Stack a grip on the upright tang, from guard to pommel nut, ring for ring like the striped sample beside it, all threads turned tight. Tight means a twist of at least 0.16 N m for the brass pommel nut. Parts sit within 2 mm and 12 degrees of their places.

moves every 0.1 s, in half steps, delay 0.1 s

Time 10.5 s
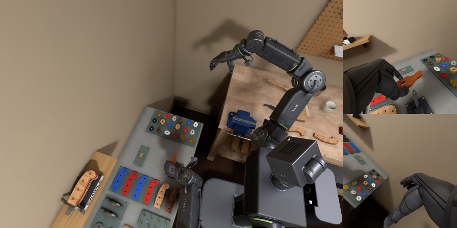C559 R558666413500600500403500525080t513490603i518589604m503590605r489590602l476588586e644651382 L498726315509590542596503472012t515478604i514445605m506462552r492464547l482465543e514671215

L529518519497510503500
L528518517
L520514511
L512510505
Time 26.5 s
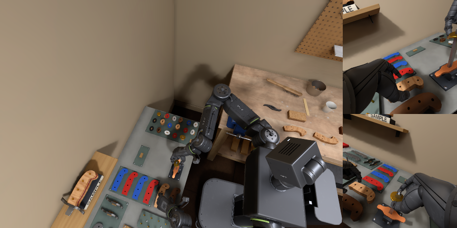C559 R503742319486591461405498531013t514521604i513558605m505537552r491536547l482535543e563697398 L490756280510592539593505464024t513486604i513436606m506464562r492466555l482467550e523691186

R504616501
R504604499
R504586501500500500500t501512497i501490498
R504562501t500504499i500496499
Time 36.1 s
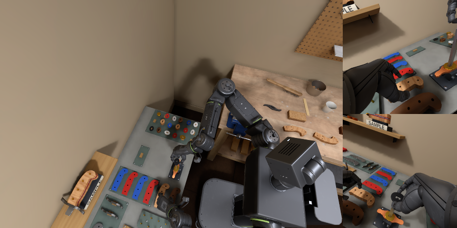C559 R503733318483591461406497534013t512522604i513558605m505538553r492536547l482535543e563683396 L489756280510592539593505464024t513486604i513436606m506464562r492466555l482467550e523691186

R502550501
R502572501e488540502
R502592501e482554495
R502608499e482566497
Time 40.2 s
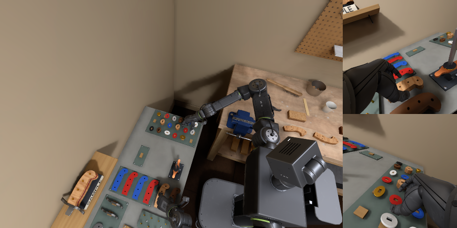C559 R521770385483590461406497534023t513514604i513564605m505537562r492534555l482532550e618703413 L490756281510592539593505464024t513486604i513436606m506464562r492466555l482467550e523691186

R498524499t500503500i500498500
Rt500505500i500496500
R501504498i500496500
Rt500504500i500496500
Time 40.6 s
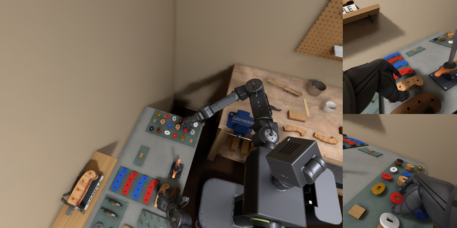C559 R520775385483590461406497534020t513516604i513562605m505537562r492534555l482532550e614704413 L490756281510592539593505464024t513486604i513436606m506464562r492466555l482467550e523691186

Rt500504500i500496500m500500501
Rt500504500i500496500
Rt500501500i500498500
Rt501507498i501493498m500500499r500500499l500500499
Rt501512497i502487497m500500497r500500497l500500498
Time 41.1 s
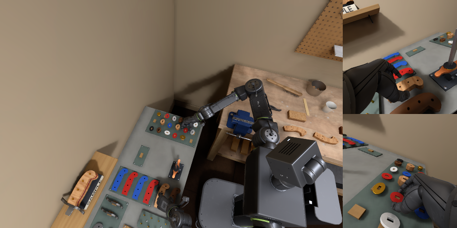C559 R520775385483590461406497534015t513520605i513559606m505537562r492534555l482532550e614704413 L490756281510592539593505464024t513486604i513436606m506464562r492466555l482467550e523691186

Rt501514496i502486496l501500498
Rt501515496i501486496m500500497l501501498
R501496496i501486496m500500497r500500498l501501498
R497476484r500500498
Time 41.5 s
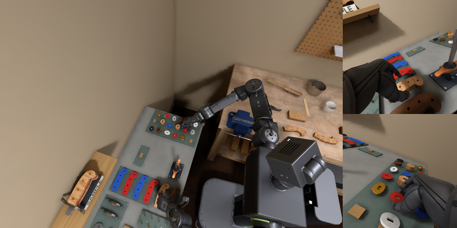C559 R520775385483590461406497534013t513521604i513557605m505537559r492534553l483533548e614704413 L490756281510592539593505464024t513486604i513436606m506464562r492466555l482467550e523691186

R494454466m500500497r500500498l500500498
R487426441
R482410418m500500498r500500498l500500498
R476400401m500500498r500500498
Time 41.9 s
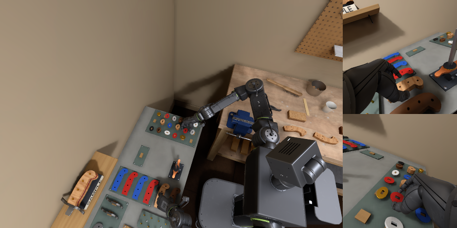C559 R519770381483591461406497534013t513521604i513557605m506537556r492534551l483533545e614703413 L490756281510592539593505464024t513486604i513436606m506464562r492466555l482467550e523691186

R473398389
R474400385
R473402381m500501498r499501499l500501499
R472406379
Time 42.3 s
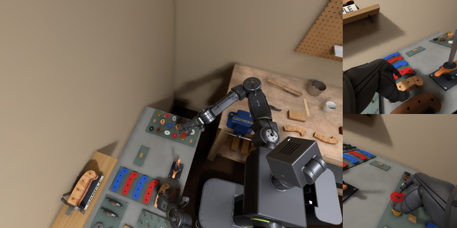C559 R515755366483591461406497534013t513521604i513557605m506537554r492534549l482533544e607701413 L490756281510592539593505464024t513486604i513436606m506464562r492466555l482467550e523691186

R471408375e386450482
R470412373e376442470
R469416369r500501499l500501499e371436459
R471426367499500498500e367440446
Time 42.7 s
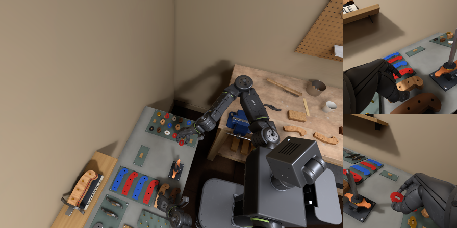C559 R510741347483591461406497534014t513521604i513557605m506538553r491535548l482534543e591694411 L490756281510592539593505464024t513486604i513436606m506464562r492466555l482467550e523691186

R471436367e370444437
R475460380e384458434
R479482402e407470442
R487496435
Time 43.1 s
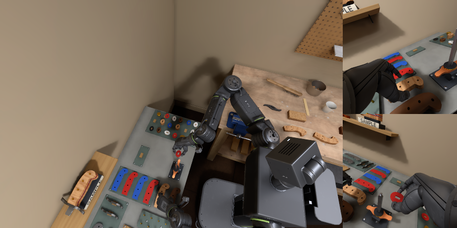C559 R505731327484591461406498535014t513521604i513557605m506538553r491536547l482535542e572685402 L489756280510592539593505464024t513486604i513436606m506464562r492466555l482467550e523691186

hold
hold
R503500497499500502500
hold
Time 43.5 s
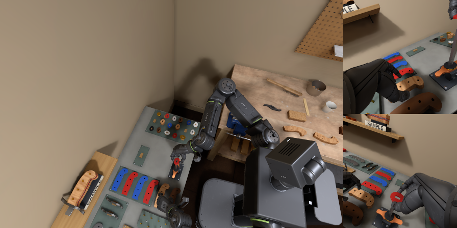C559 R503731319484591461406498534014t513521604i513557605m506538553r491536547l482535542e564683397 L489756280510592539593505464024t513486604i513436606m506464562r492466555l482467550e523691186

R502500499
hold
hold
R502502499
R502504499500498500500
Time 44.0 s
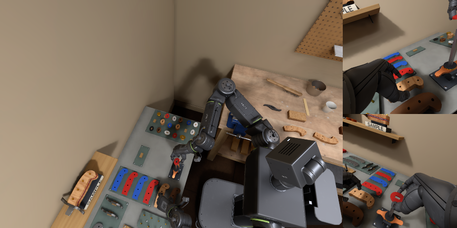C559 R503731319483590461406497534014t513521604i513557605m506538553r491536547l482535542e564683397 L489756280510592539593505464024t513486604i513436606m506464562r492466555l482467550e523691186

R502510499
R502514499
R502520501
R502524501
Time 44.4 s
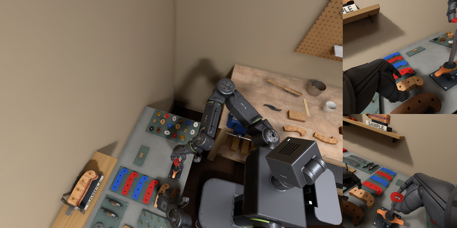C559 R503733319483590461406497534014t513521604i513557605m506538553r491536547l482535542e564684397 L489756280510592539593505464024t513486604i513436606m506464562r492466555l482467550e523691186

R502536501
R502548499
R502570499
R502590499e485550498
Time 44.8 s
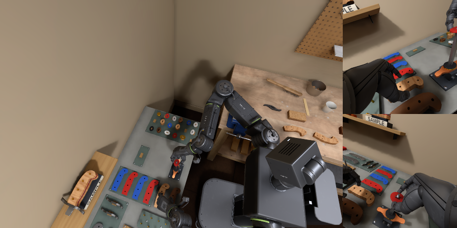C559 R503738319483590461406497534014t513521604i513557605m506538553r491536547l482535542e563687397 L490756280510592539593505464024t513486604i513436606m506464562r492466555l482467550e523691186

R502604499
R504608499
R504598499
R504580501t500511497i502489497
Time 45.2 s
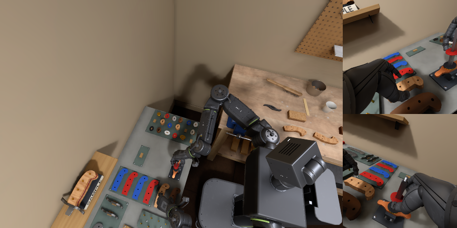C559 R503754319483590461406497534014t513521604i513557605m506538553r491536547l482535542e560696397 L490756280510592539593505464024t513486604i513436606m506464562r492466555l482467550e523691186

R502556501t500504499i501496499
R502536501500500500500t500499500i500501500e494518493
R504520499t501499500
Rt501498500i500502500
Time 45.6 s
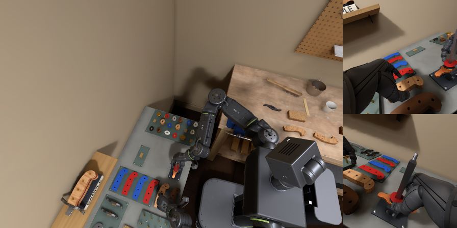C559 R503763319483590461406497534016t512520604i513559605m506538553r491536547l482535542e560703396 L489756280510592539593505464024t513486604i513436606m506464562r492466555l482467550e523691186

R502502499t500498500i500502500
Rt500496500i500504500
Rm500500501r500499501l500499501
Rm500499505r500498503l501498502
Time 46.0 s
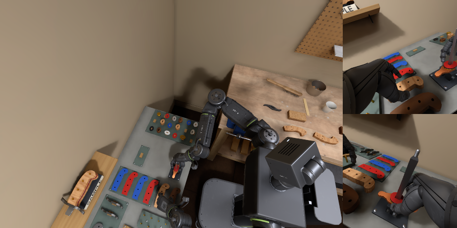C559 R503764319484590461406497534020t513517604i513562605m506538553r491536547l482535542e559703396 L489756280510592539593505464024t513486604i513436606m506464562r492466555l482467550e523691186

R501498504i500501500r500499505l500499503
R499490525i500501500m500500505r500499504l500499503
R495484552m500500505l500499505
R484476586r500500502
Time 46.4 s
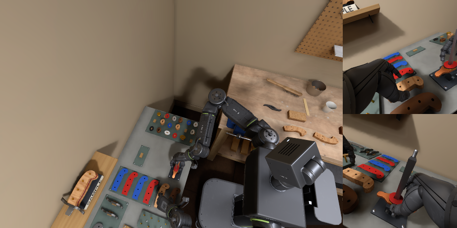C559 R503763320484590461406498533022t513515604i513564605m506537558r492534552l482533546e560703396 L489756280510592539593505464024t513486604i513436606m506464562r492466555l482467550e523691186

R469474614m500499503r500500502e575468548
R458478632
R448482641m500500501r500500502l500500501
R444490642
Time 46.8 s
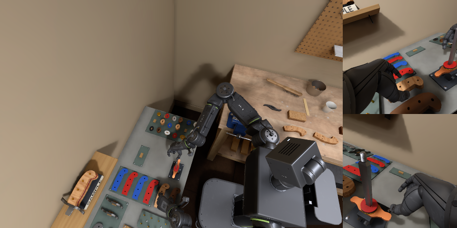C559 R498760337484590461406498533022t513515604i513564605m506536562r492534554l482533549e570699403 L490756280510592539593505464024t513486604i513436606m506464562r492466555l482467550e523691186

R440498641501500502500e541482519 L502500499
R440506641r500500501e524482510
R440512641
R442522641502500501500
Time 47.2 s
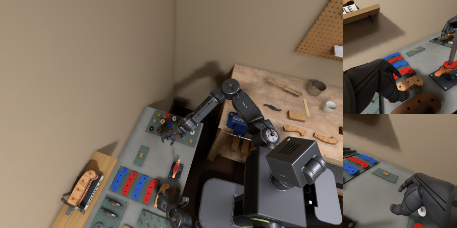C559 R489760358484590460406498533023t513515604i513564605m506537562r492534555l482533550e577696407 L490756281510592539593505464024t513486604i513436606m506464562r492466555l482467550e523691186

R445526636e488508495
R452530619e483514493
R462528597e483518493
R477520563e483512493
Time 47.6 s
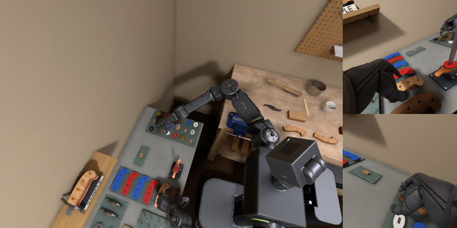C559 R480764378484590460406498533023t513515604i513564605m506537562r492534556l482533550e577696406 L489756281510592539593505464024t513486604i513436606m506464562r492466555l482467550e523691186

hold
R498502513501500502500
hold
R502498499
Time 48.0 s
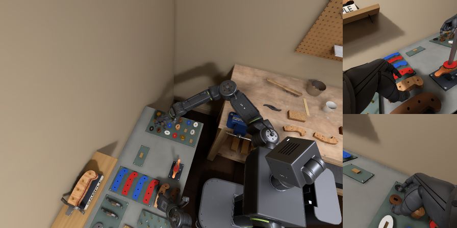C559 R478766384483591461406497533023t513515604i513564605m506537562r492534556l482533550e575697406 L490756281510592539593505464024t513486604i513436606m506464562r492466555l482467550e523691186

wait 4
R503498497
R503498495
hold
hold
